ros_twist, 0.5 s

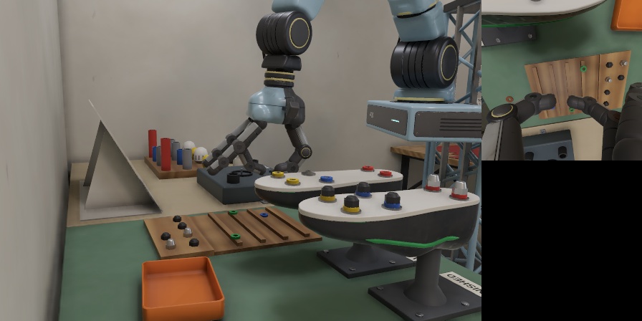R 487 336 139, 7 1 -100, 97 21 7, 17, tips 0 -21 158, 30 122 159, 0 19 160, -30 125 157. Camera 526 1162 316, 2 -98 -18, -100 -3 1

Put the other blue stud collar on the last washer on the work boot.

twist: {linear: {x: 0.006, y: -0.106, z: -0.062}, angular: {x: 0.02, y: -0.02, z: 1.01}}
gripper: {position: 0.017}
thumb: {thumb_x: 0.000, thumb_y: 0.000, thumb_z: 0.000}
index: {index_x: 0.000, index_y: 0.000, index_z: 0.000}
middle: {middle_x: 0.000, middle_y: 0.000, middle_z: 0.000}
ring: {ring_x: 0.000, ring_y: 0.000, ring_z: 0.000}
